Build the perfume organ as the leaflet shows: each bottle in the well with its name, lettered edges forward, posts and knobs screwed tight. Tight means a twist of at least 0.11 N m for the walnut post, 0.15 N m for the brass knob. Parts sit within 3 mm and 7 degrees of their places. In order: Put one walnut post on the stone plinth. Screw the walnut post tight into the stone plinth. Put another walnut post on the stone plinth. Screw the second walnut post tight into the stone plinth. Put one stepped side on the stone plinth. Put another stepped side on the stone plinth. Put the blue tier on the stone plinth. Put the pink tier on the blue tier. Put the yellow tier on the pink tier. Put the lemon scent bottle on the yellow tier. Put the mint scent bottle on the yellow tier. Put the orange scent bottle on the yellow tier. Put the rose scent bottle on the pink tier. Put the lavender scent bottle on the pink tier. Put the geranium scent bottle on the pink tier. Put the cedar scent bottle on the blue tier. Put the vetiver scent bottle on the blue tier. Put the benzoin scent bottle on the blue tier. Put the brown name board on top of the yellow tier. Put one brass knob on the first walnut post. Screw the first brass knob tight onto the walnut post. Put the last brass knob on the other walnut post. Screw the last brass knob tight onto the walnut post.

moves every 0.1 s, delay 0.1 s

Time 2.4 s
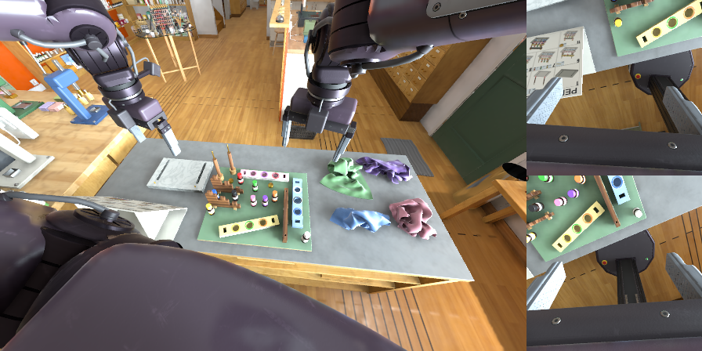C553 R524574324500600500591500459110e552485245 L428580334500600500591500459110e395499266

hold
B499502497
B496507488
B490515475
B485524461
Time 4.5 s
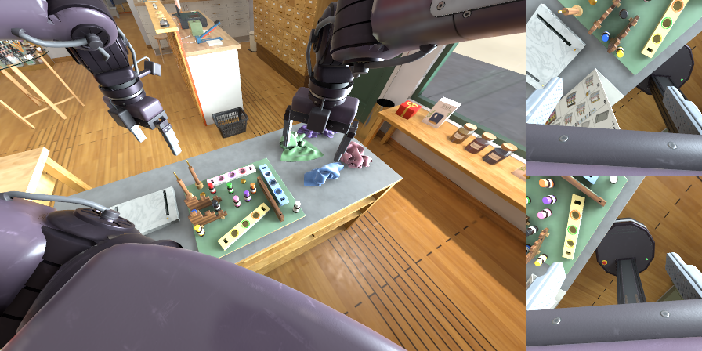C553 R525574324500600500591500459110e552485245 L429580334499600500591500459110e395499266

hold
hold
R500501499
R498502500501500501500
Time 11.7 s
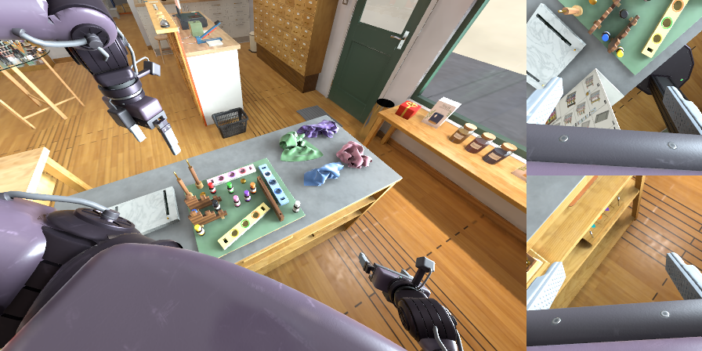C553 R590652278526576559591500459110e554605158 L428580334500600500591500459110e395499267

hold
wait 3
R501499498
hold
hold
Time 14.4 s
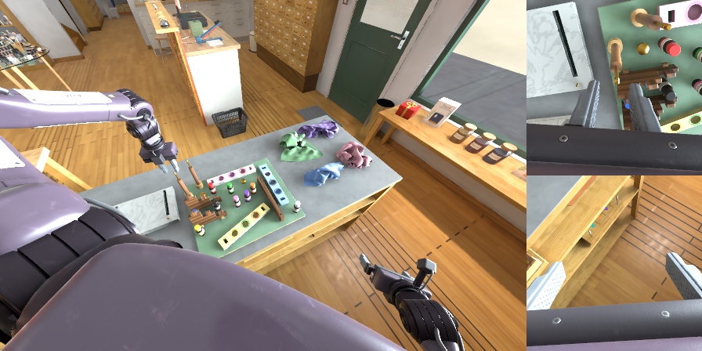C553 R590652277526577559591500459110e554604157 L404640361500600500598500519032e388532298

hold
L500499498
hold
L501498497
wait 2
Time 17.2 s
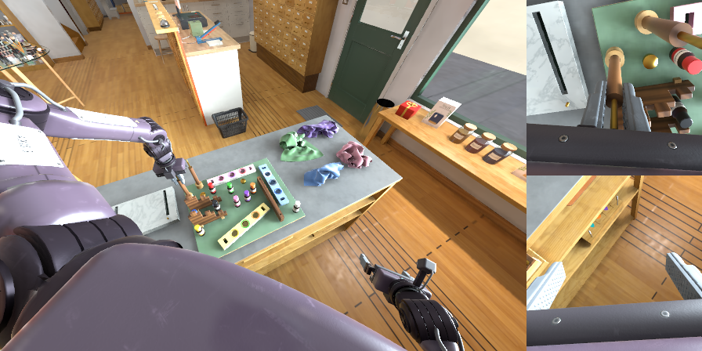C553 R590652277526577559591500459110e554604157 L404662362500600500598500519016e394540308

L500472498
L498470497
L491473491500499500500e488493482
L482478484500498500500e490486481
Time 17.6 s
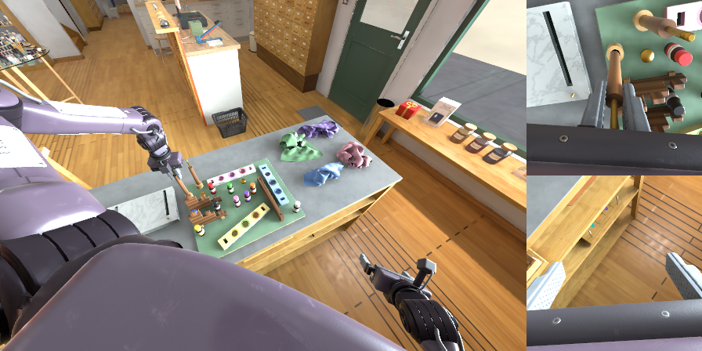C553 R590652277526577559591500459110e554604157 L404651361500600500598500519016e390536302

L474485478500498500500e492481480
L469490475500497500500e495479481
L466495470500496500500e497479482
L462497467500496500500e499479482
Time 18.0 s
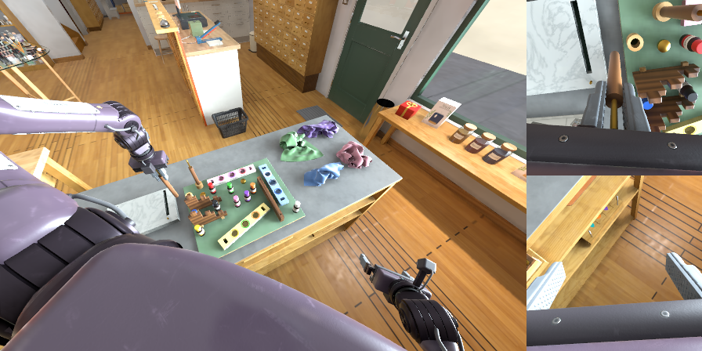C553 R590652277526577559591500459110e554604157 L393644353500600500597500523016e386529293

L460500466500496500500e500482484
L460501465500496500500e500486486
L460501465500495500500e500489488
L460502465500495501500
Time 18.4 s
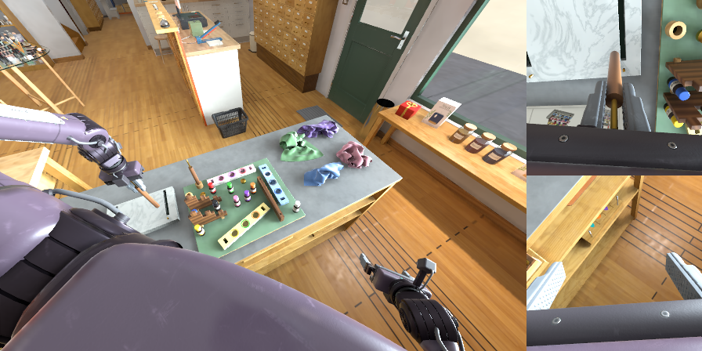C553 R590652277526577559591500459110e554605158 L375644339500600500596500529016e386520286

L460502466500495501500
L460503466500496500500
L461505466500496500500
L462508467500496500500
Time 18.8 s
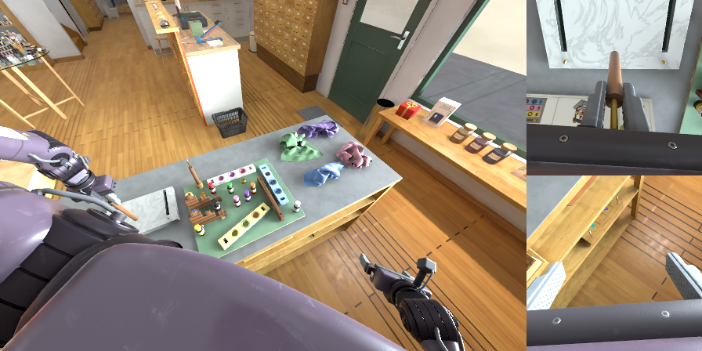C553 R590652277526577559591500459110e554605158 L357646324500600500593500536016e385518281

L466509469500496500500
L471508474500497501500
L478507480500498501500
L485505486500498500500
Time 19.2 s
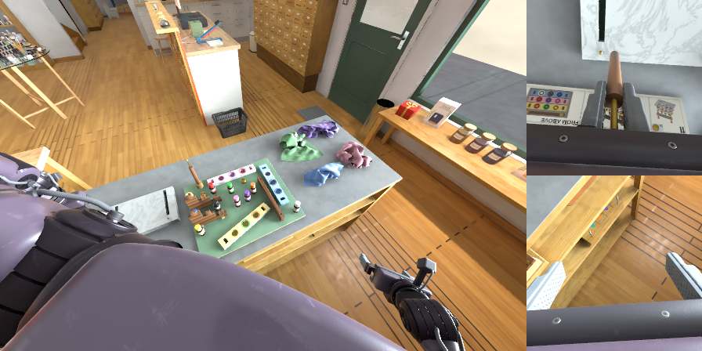C553 R590652277526577559591500459110e554605158 L342650311500600500591500541016e383521279

L492502492
hold
hold
hold
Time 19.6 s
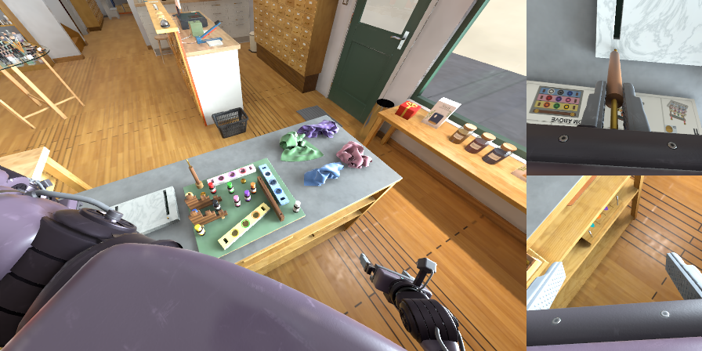C553 R590652277526577559591500459110e554605158 L338651308500600500590500543016e382523279

hold
hold
L501499500
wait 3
L501500499
L500502500
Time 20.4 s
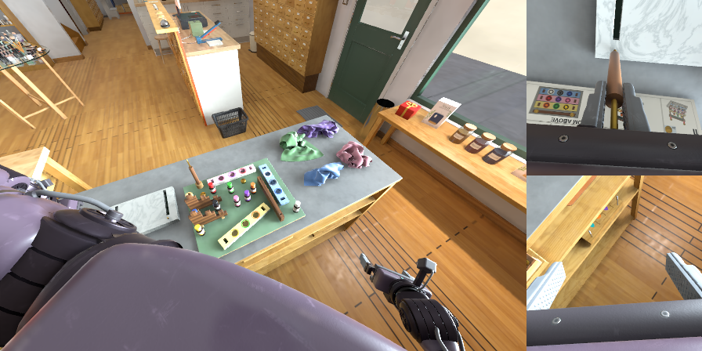C553 R590652277526577559591500459110e554605158 L338651308500600500590500543016e382523279

L500504501
L501504501
L501504500
L501504499
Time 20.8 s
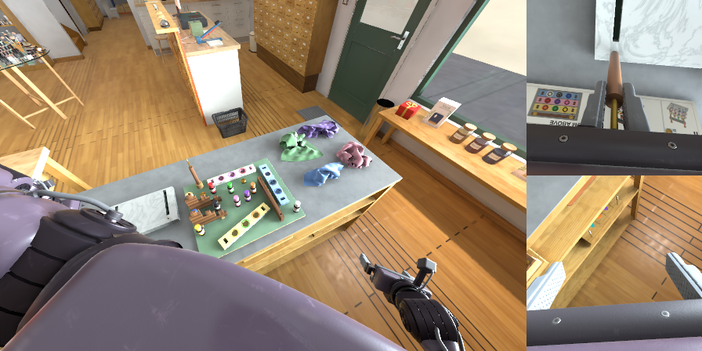C553 R590652277526577559591500459110e554605158 L338653309500600500590500543016e382525279

L501504499
L500503499
L501504499
L501504499
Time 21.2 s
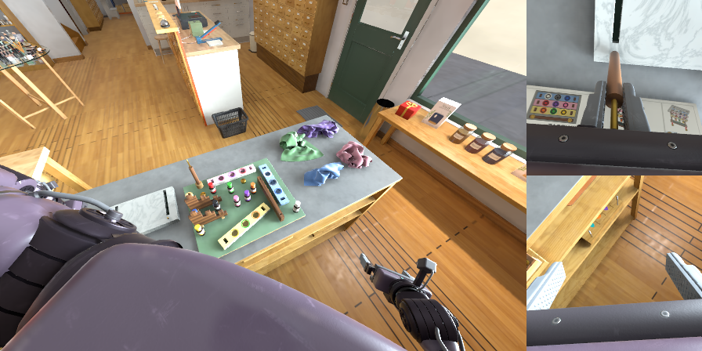C553 R590652277526577559591500459110e554605158 L338655309500600500590500543016e381527280

L501503499
hold
hold
L500501498500503500500
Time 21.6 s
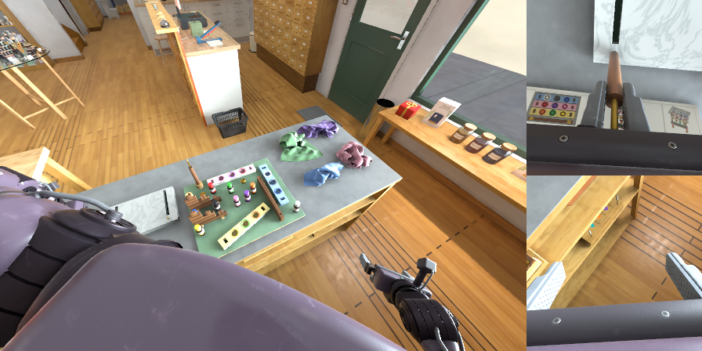C553 R590652277526577559591500459110e554605158 L337656309500600500590500543016e380528280

L500501498500522500500
L500501498500542500500
L501501498500551500500e506499515
L501501498500552500500
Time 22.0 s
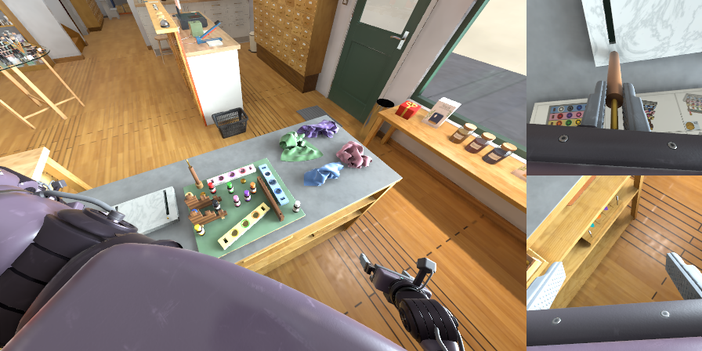C553 R590652277526577559591500459110e554605158 L337656309500600500599500511016e381527282

L501501498500552500500
L501501498500553500500
L501501498500553500500
L501501498500553500500
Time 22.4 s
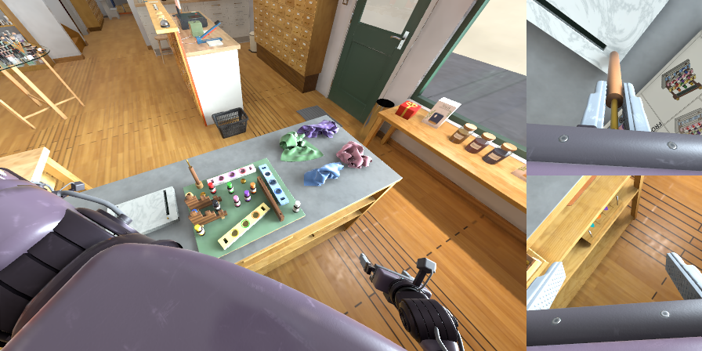C553 R590652277526577559591500459110e554605158 L337656309500600500584500445016e384527288

L501501498500552500500
L501501498500552500500
L501501498500553500500
L501501497500553500500
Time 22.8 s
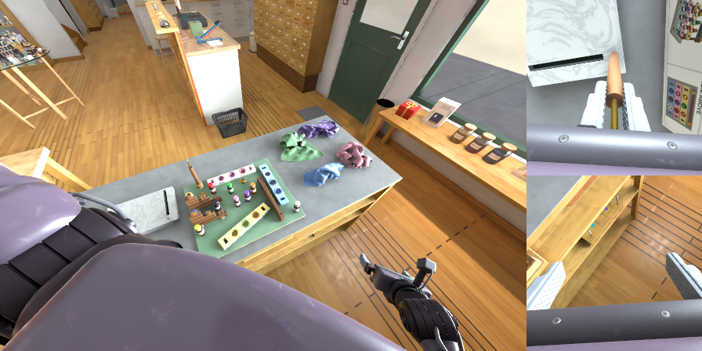C553 R590652277526577559591500459110e554605158 L337656309500600500509500400016e386527293

L501501497500552500500e506507514
L501501497500552500500
L501501497500553500500
L500501497500553500500
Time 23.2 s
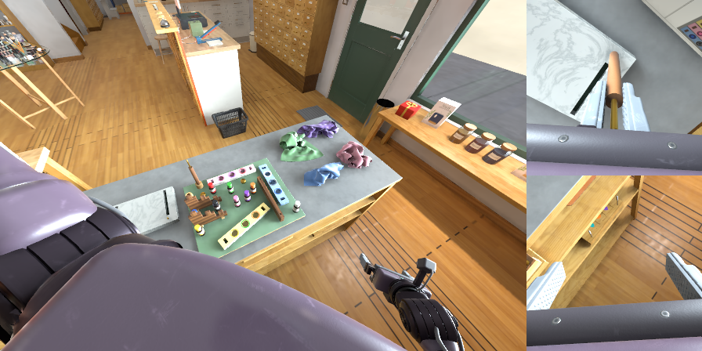C553 R590652277526577559591500459110e554605158 L338657309500600500435500424016e389529298

L500501497500552500500
L500501497500552500500
L500501497500553500500
L500501497500553500500
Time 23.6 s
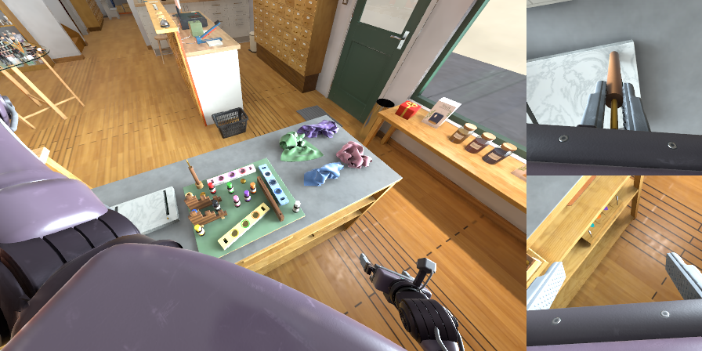C553 R590652277526577559591500459110e554605158 L337657309500600500400500494016e391532302

L500501497500552500500
L500501497500552501500e501504503
L500501497500553501500e499500499
L500500497500553500500e499500499
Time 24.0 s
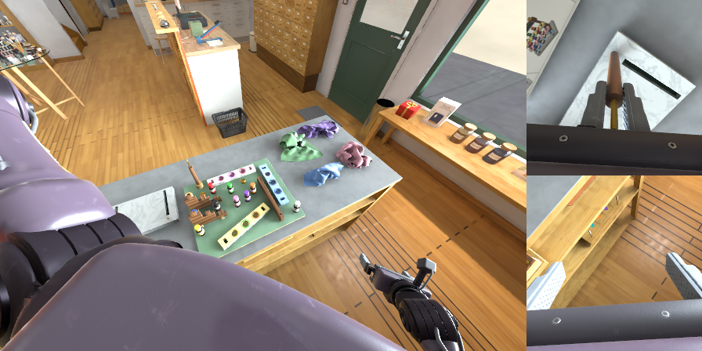C553 R590652277526577559591500459110e554605158 L338657309500600500426500567016e393534305

L500500497500552500500e500501500
L500501497500549500510e499501499
L500501497500531500500
L500500497500511500500
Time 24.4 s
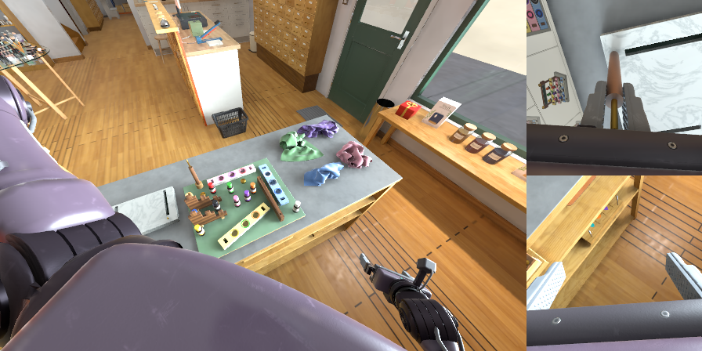C553 R590652277526577559591500459110e554605158 L338657309500600500495500600016e393534305

hold
L500500498
hold
hold
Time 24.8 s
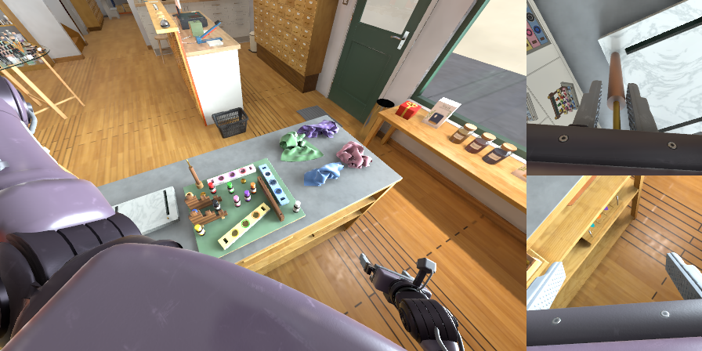C553 R590652277526577559591500459110e554605158 L338657309500600500504500600026e393534305

hold
hold
hold
L500499499500478500500
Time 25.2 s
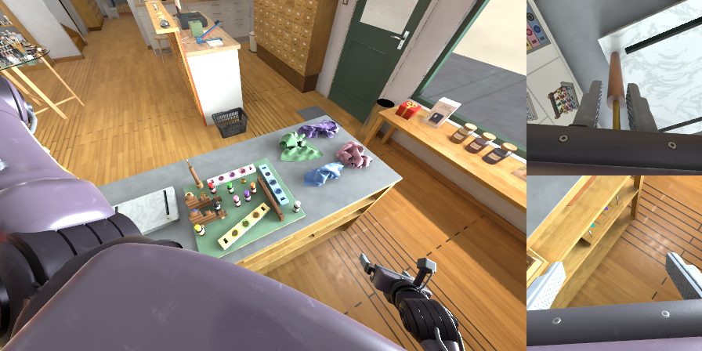C553 R590652277526577559591500459110e554605158 L338657309500600500504500600026e393534305

L501499499500456500500
L501500498500449500500
L501499498500448500500
L501499499500448501500
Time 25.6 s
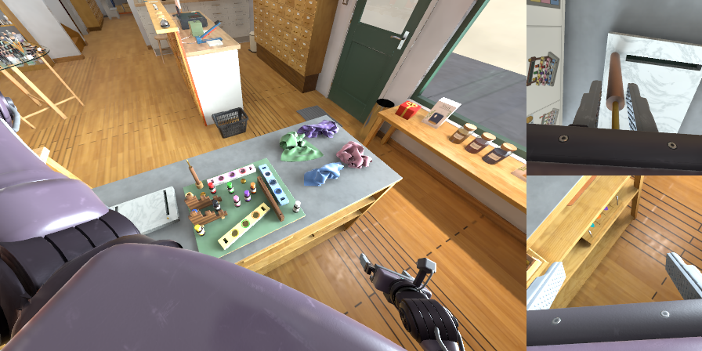C553 R590652277526577559591500459110e554605158 L338657308500600500444500583026e391532302

L500499499500448501500
L500499499500448500500
L501499499500448500500
L501499499500448500500
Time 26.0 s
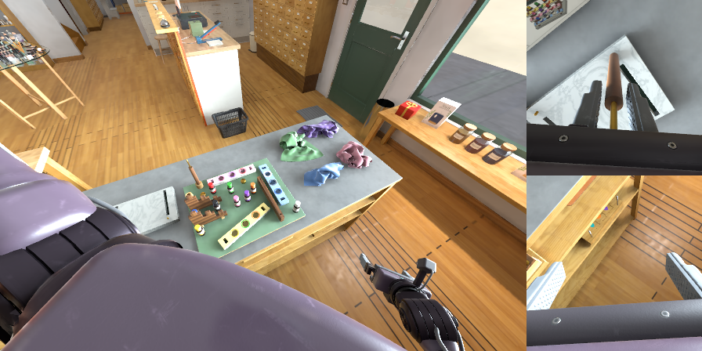C553 R590652277526577559591500459110e554605158 L338657309500600500402500518026e389529297

L501499498500448500500
L501499499500448500500
L501499499500449500500
L500499499500449501500
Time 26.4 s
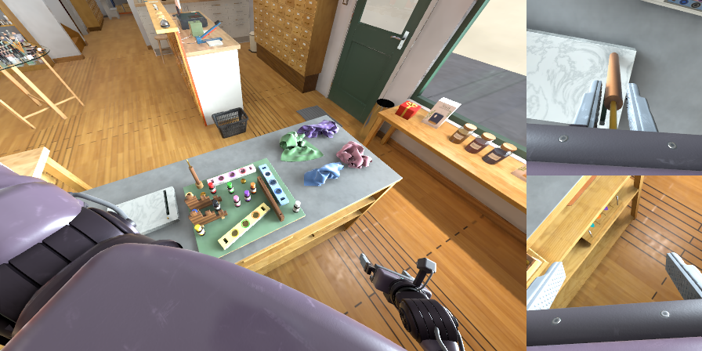C553 R590652277526577559591500459110e554605158 L338657309500600500419500441026e386527292

L500499499500448501500
L501499499500448500500
L501499499500448500500
L500499499500448500500
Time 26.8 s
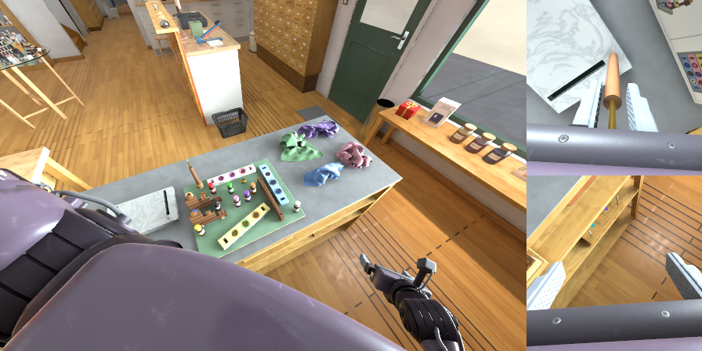C553 R590652277526577559591500459110e554605158 L338657309500600500485500401026e384527287

L500499499500448500500
L500499499500448500500
L501499499500448500500
L501499499500449500500
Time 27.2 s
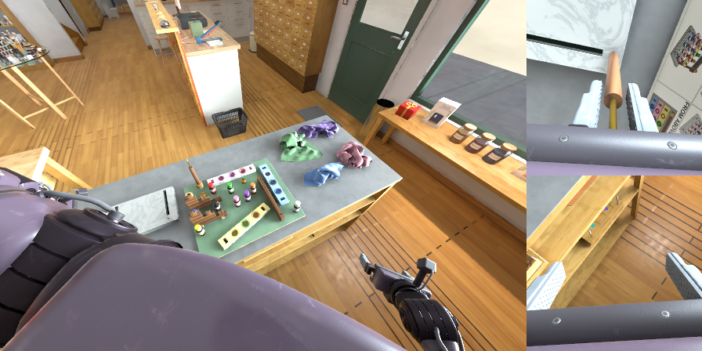C553 R590652277526577559591500459110e554605158 L338657309500600500561500421026e381528282

L501499499500449500500
L500499499500448500500
L500499500500448500500
L501499499500448500500
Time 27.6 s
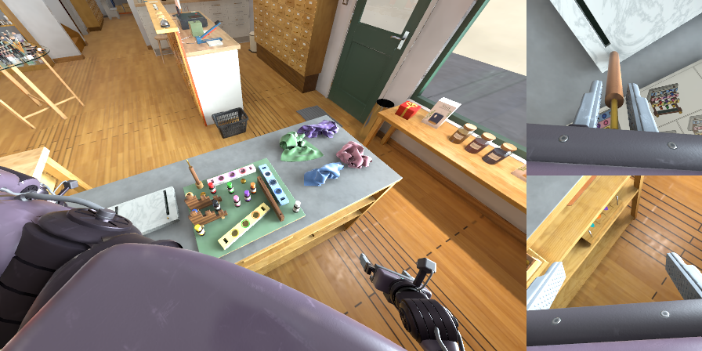C553 R590652277526577559591500459110e554605158 L338657309500600500599500489026e379529276

L501499499500452500474
L501499499500470500500
L500499499500493500500
L500499499500521500500
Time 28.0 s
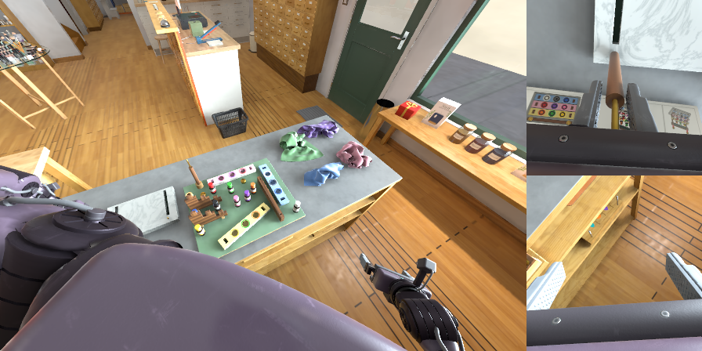C553 R590652277526577559591500459110e554605158 L338657309500600500590500543024e378531272

L500499499500543501500
L500499499500552501500
L500499499500554500500
L501499499500554500500
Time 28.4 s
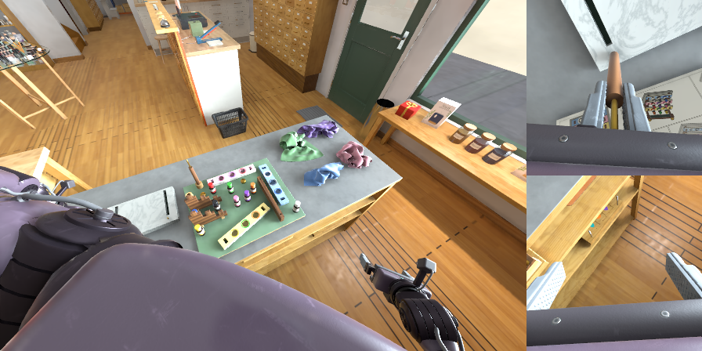C553 R590652277526577559591500459110e554605158 L338657309500600500598500481017e379529276

L501499499500554500500
L501499499500554500500
L501499499500553501500
L501499498500553501500
